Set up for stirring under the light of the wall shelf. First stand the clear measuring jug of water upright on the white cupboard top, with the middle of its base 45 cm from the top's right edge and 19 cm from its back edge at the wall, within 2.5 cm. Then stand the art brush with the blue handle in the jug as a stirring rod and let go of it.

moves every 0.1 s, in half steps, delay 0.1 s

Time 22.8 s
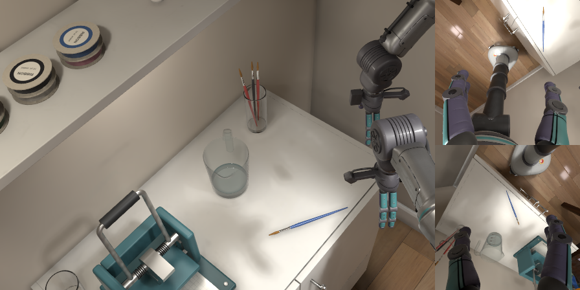C552 R560707422500600500505500400083t500450596i508549597m492549597e598625432 L554692367500600500495500600083t500550596i508451597m492451597e569645314

hold
R500502500 L500502500
R500510500e500510500 L500510500e500510500
R500520500e502522499 L500520500e500522500
R502530499e503532500 L502530499e500532500
R502538499e500538500 L502538499e500538500
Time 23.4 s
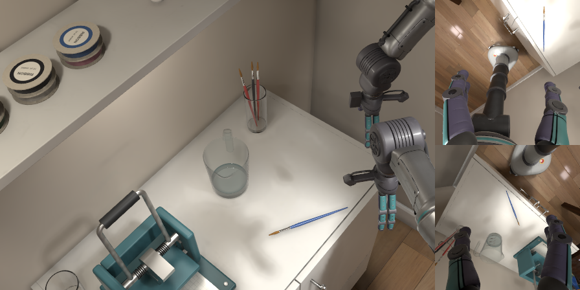C552 R559710422500600500505500400083t500450596i508549597m492549597e598628432 L554694367500600500495500600083t500550596i508451597m492451597e568647314

R500548500e494542499 L500548500e498544501
R500552500e492544499 L500552500e497546500
R500546500e497542500 L500546500e500544500
R500540500e503542500 L500540500e500542500
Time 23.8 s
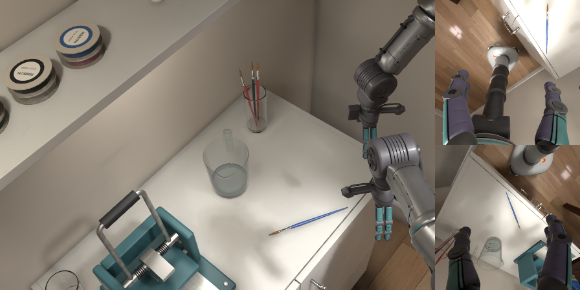C552 R559720422500600500505500400083t500450596i508549597m492549597e596637432 L554705367500600500495500600083t500550596i508451597m492451597e568657314

R500542500e500542500 L502542499e500542500
R500540500e500542500 L502540499e500542500
R500540500e501540502 L500540500e500542500
R502542499e500540500 L500542500e500542500
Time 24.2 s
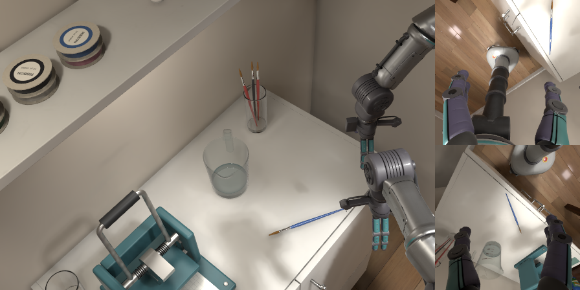C552 R559729422500600500505500400083t500450596i508549597m492549597e596646432 L554714367500600500495500600083t500550596i508451597m492451597e568666314

R502540499e502540499 L500540500e500540500
R500540500e500540500 L500540500e500540500
R500538500e501540502 L500538500e500540500
R500538500e501540502 L500538500e500540500
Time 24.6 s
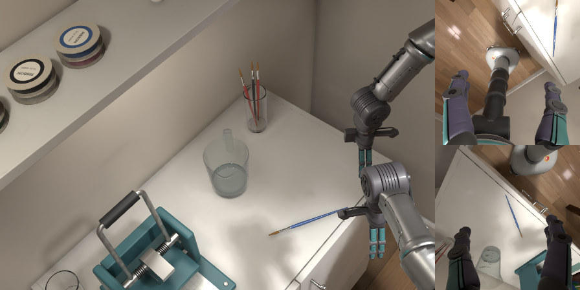C552 R560737422500600500505500400083t500450596i508549597m492549597e596655431 L554722367500600500495500600083t500550596i508451597m492451597e568675314

R500540500e500540500 L503540500e500540500
R500540500e500540500 L503540500e500540500
R502538499e502540499 L500538500e500540500
R502538499e502540499 L500538500e500540500
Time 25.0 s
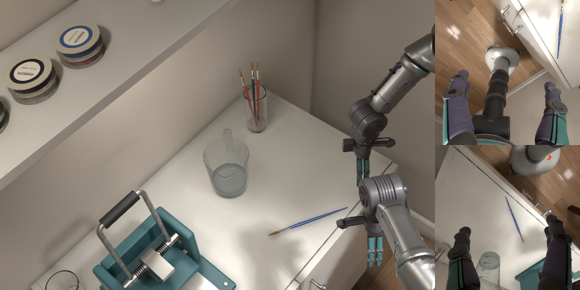C552 R559747422500600500505500400083t500450596i508549597m492549597e596664432 L554732367500600500495500600083t500550596i508451597m492451597e568684314

R500538500e503540500 L500538500e500540500
R500540500e500542500 L500540500e500540500
R500540500e500542500 L500540500e500540500
R501536502e503540500 L502536499e502538499
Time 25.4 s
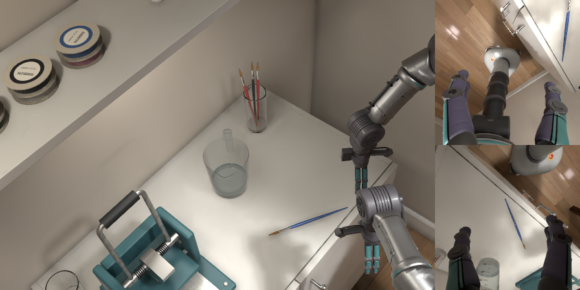C552 R559756422500600500505500400083t500450596i508549597m492549597e597673432 L554741367500600500495500600083t500550596i508451597m492451597e568693314

R500526500e511538502 L502526499e503536500
R500516500e508524501 L500516500e503524500
hold
hold
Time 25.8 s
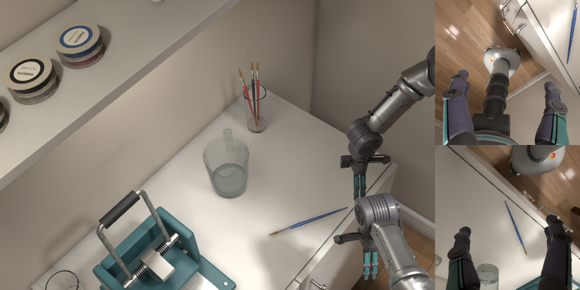C552 R559762422500600500505500400083t500450596i508549597m492549597e598681432 L554747367500600500495500600083t500550596i508451597m492451597e569700314

hold
hold
R492500503500508503500t500502500i500498500m500498500
R479496508500518507500t500505500i500495500m500495500
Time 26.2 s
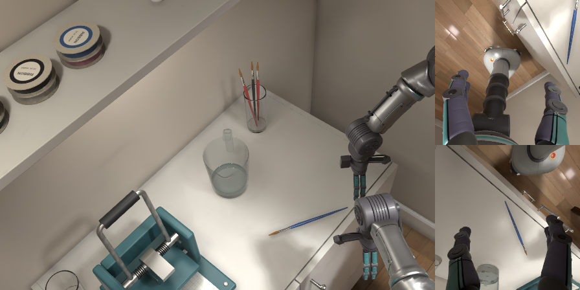C552 R559762422500600500505500400083t500450596i508549597m492549597e598680432 L554747367500600500495500600083t500550596i508451597m492451597e569700314

R462492513501530514500t500509500i500491500m500491500
R450490517500542517500t500510500i500490500m500490500
R440490519498548521500t500510500i500489500m500489500
R434488521495552524500t500508500i500489500m500489500
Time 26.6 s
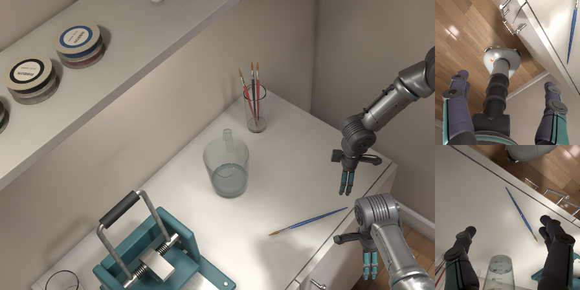C552 R552761425491600501483499402071t500458596i508541597m492541597e596680430 L554747367500600500495500600083t500550596i508451597m492451597e569700314

R432488522493554525500t500507500i500489500m500489500
R433488524491554524500t500506500i500489500m500489500
R433488524488552524500t500506500i500490500m500490500
R433488524486552525500t500506500i500496500m500496500
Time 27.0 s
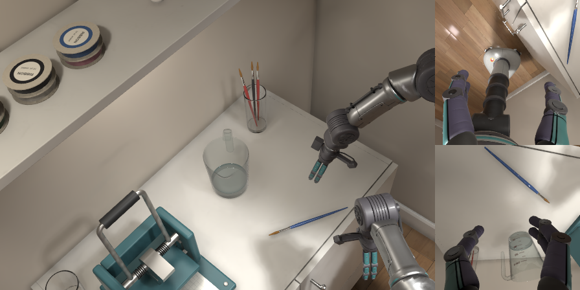C552 R537758430474597503446488416050t500467596i508529597m492529597e591681427 L554747367500600500495500600083t500550596i508451597m492451597e569700314

R433488524485552526500t500507500i500495500m500495500
R434488521483550525500t500508500
R434488521481548524500t500506499i500491498m500491498
R432488522477548527500t500500499i500499500m500499500
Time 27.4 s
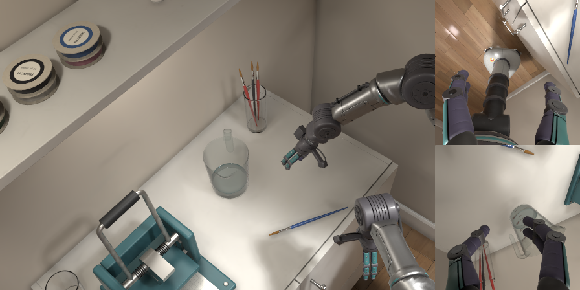C552 R524756434460592505425470441038t500473597i508523597m492523597e584684426 L554747367500600500495500600083t500550596i508451597m492451597e569700314

R433488524476546528500t500502500
R435488523475544526500t500501500
R438488521473542525500
R444490519475536523500
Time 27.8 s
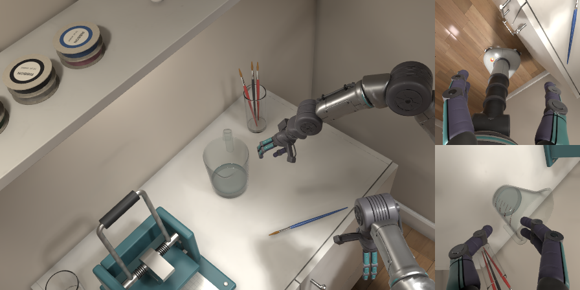C552 R507753440443582507418445482032t500477596i508521597m492521597e578690427 L554747367500600500495500600083t500550596i508451597m492451597e569700314

R458492514481526519500
R473494510487518512500
R486498505
R497498502498502501500
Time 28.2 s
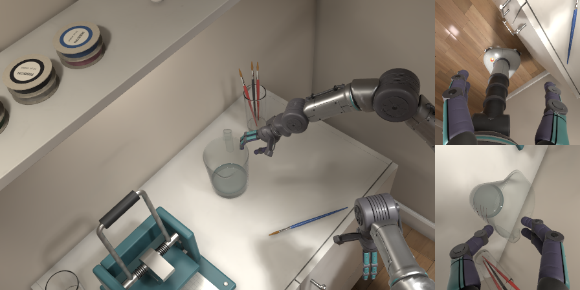C552 R497751443434575508426434508032t500478596i508521597m492521597e574694428 L554747367500600500495500600083t500550596i508451597m492451597e569700314

hold
R502500499
R500502500t500502500i500498500m500498500
R499510506t500504499i500496499m500496499
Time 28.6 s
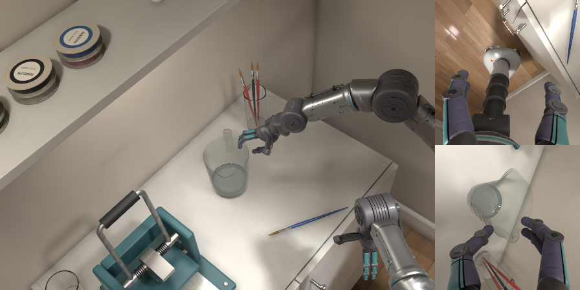C552 R496751443434575508426433510032t500478596i508521597m492521597e573695428 L554747367500600500495500600083t500550596i508451597m492451597e569700314

R499522508t500509498i500493498m500493498
R499538508501500502500t500501500i500498500m500498500
R499550506i500501500m500501500
R500550503t500496501i500503501m500503501
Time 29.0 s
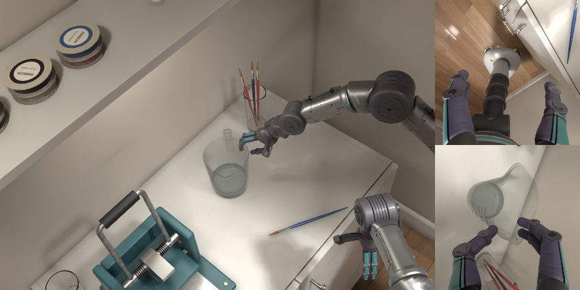C552 R496756445434574509426433509021t500484595i508516596m492516596e572697429 L554747367500600500495500600083t500550596i508451597m492451597e569700314

R500542500
R502532499
R502522499
R500510500
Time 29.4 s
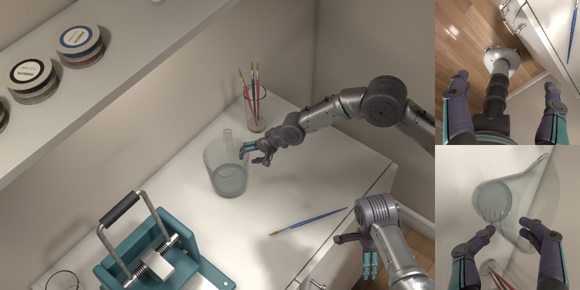C552 R496765445433574509426433509027t500480596i508519597m492519597e569702431 L554747367500600500495500600083t500550596i508451597m492451597e569700314

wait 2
Rt500501500i500498500m500498500
Rt500505500i500495500m500495500
hold
Ri500495500m500495500
